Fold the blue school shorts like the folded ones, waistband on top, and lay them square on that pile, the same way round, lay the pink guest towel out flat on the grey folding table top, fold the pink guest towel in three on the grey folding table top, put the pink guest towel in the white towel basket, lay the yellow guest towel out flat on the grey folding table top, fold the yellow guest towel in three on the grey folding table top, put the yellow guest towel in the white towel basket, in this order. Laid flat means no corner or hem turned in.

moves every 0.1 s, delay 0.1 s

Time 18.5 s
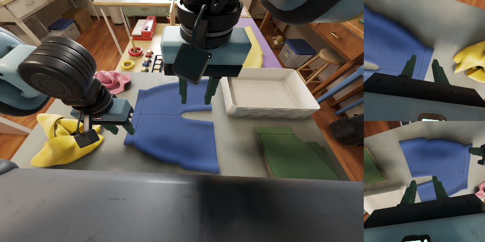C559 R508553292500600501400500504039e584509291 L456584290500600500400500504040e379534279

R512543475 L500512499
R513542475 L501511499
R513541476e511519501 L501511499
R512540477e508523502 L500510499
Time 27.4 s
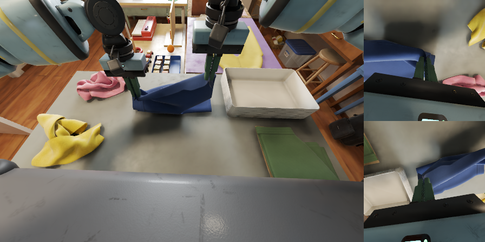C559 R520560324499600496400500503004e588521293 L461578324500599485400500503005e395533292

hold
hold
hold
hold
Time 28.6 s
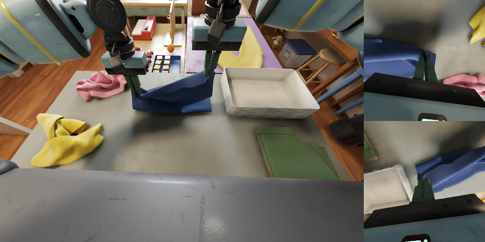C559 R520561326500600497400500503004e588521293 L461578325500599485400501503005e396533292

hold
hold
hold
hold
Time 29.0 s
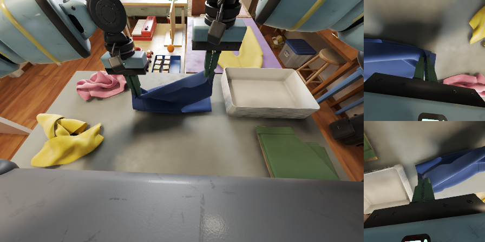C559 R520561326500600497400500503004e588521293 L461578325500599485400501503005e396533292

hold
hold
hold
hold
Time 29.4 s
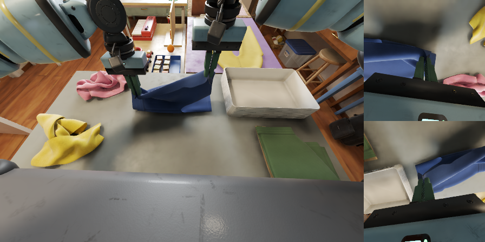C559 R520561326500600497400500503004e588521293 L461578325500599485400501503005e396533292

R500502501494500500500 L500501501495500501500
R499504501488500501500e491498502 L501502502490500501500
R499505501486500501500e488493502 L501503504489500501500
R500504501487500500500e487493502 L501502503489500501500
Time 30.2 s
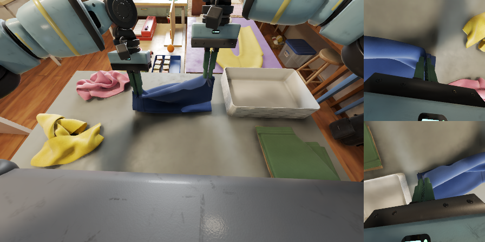C559 R520563327498595467400500504003e579520295 L461579326498592461400499503005e405533296

R499504500487500500500e480502503 L501501503489500500500e518495506
R499504500486500500500e478504504 L501501503489500501500e519496506
R500504501486500500500e476504503 L501502503489500501500e520498506
R500504502487500500500e474502502 L501501503490500501500e519498505
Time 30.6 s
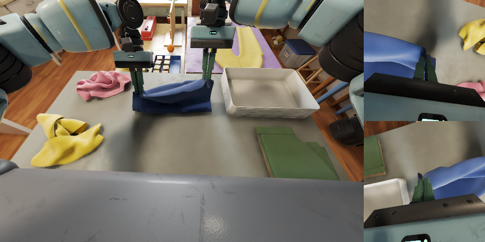C559 R520565327498586449400500504003e571521297 L462580328498584446400500504005e412531299

R500502501493500500500e483501502 L500501502494500501500
R499500500498500500500
hold
hold
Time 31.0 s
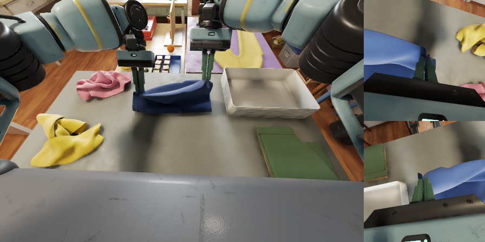C559 R520566328498579439400500504003e564522297 L462580328497579438400499504005e418531300

hold
hold
R500497493 L500497496
R500495486 L499495493
R500494482 L499494492500499499500
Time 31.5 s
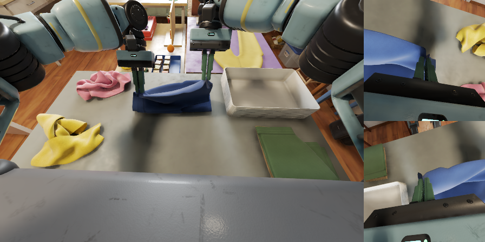C559 R519566326498579439400500504003e565521297 L462580328497579438400499504005e417530300

R500494482 L499494492
R500496484499500501500 L499495492
R500497486e513493496 L499497493
R500498489 L499499495e496494498
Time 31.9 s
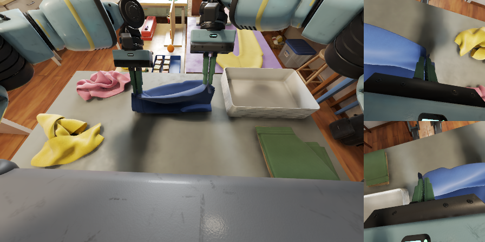C559 R519564319498579439400500504003e573519296 L461578324498579439400500503005e413529299

R500499493 L499499497e498496499
R500503497 L500500499
R500507500 L500504500
R500512502 L500506501
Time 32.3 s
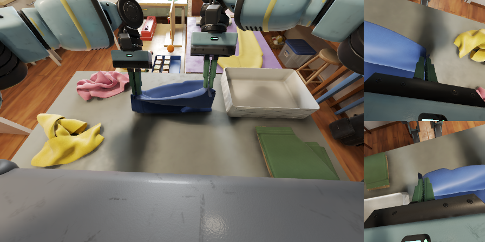C559 R519564316497579438400500504003e576517295 L461577323498579438400500503005e412528299

R500514503 L500507502
R500515504 L500508503
R500514505 L500508503
R500508503
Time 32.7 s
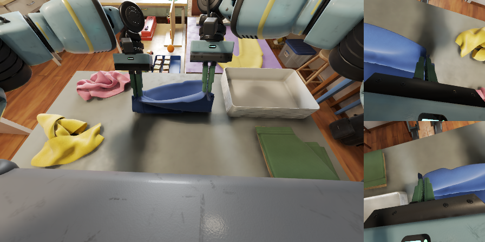C559 R519569317497579438400500504003e575520296 L461580324498579438400500503005e413530299

R500502501
L500500500
R500500500 L500500500
hold
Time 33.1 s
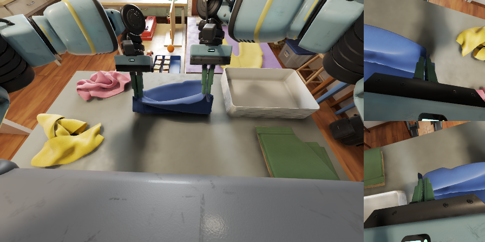C559 R519572318497579438400500504003e575522296 L461582324498579438400500503005e413530299

hold
R500497506501500500500 L500497502
R501493513503500500500 L500495505
R501492518504499499500 L501494507
R501493520504499499500 L501494508
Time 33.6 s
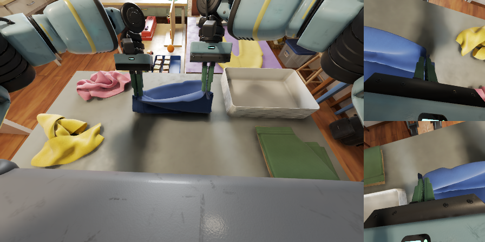C559 R519570320497580440400499504003e573521296 L461580325498579438400500503005e414530299

R500494521504500500500 L500495509
R501495523505500500500 L500497510501500500500
R501498524507500499500 L500499512502500500500
R501501524508500499500 L500501513504501500500
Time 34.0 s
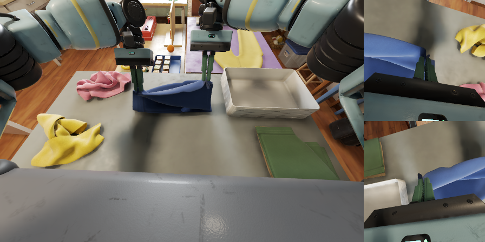C559 R520567330498583445400500503003e566521297 L462578329498579439400500503005e417530300

R501503524509500500500 L500503513505500500500
R501504524509500500500 L501505513505500500500
R501506523509500499500 L500507513506500500500
R500508521509500499500 L500508512506500500500
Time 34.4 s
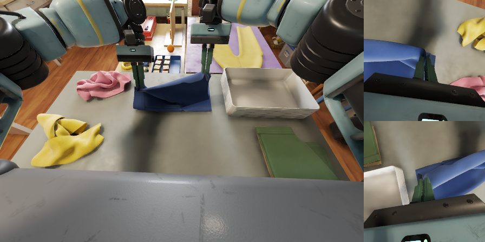C559 R520568340498590456400500503003e559522297 L462579335498583444400500504005e421530301

R500509518508500500500 L500508511505500500500
R501508515507500500500 L501508510504500500500
R501505510 L501505506
hold
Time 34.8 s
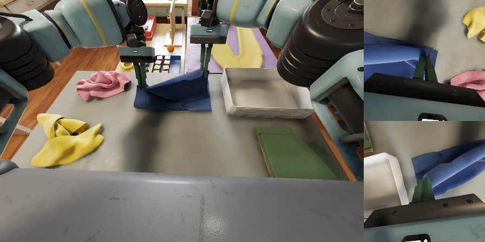C559 R520572348499594466400500503003e554524297 L462583339498586450400500504005e423531301

L499500500
hold
hold
hold
hold
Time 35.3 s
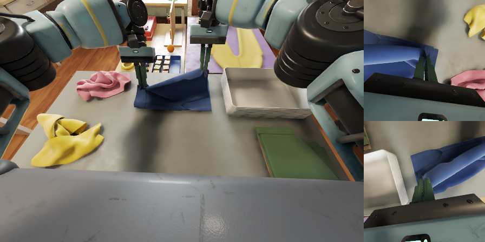C559 R520572349499595467400500504003e553524297 L462583340498587450400500504005e423531301

R500503498 L499502499499500500500
R501507497498500500500 L499505497498500500500
R501510496497500500500 L500507496497500500500e501503500
R500512495497500500500 L500508495497500500500e501503501
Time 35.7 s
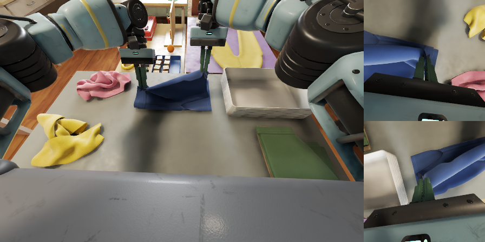C559 R521574348499594466400500504003e554525297 L462585339498586449400500504005e423532302

R500511495498500500500 L500507495497500500500e502505502
R500511495498500500500 L499508495496500501500e503505500
R501510495498500500500 L499507496497500501500
R500509496498500500500 L500506497498500500500
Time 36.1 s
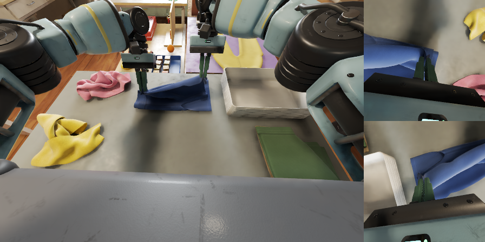C559 R520579346499593463400500503003e556527297 L462588337498583444400500504005e424534302

R500504498 L500503498498500500500
hold
hold
R500500500
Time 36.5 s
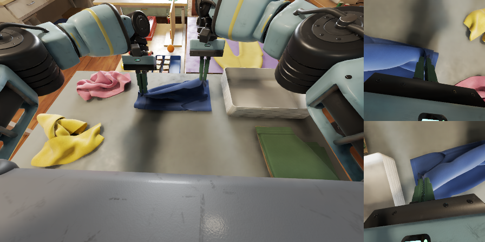C559 R520581345499592461400500503003e557528298 L462589336498582442400500504005e424535302

R500499499499500500500
R500493496497500500500 L500496498
R500486491496500500500 L500491497499500500500
R500481487495500500500 L499488496
R500481485494500500500 L499488494498500500500
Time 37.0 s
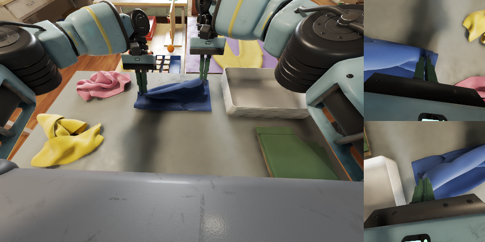C559 R520578343498591458400500504003e557527297 L462587336498582442400500504005e424534302

R500481483493500500500 L499487492
R499482480492500500500 L500488492498499500500
R499484478492500500500e511489498 L500489491498499500500e493492498
R500487478492500500500e512490498 L500491489497500500500e493490497
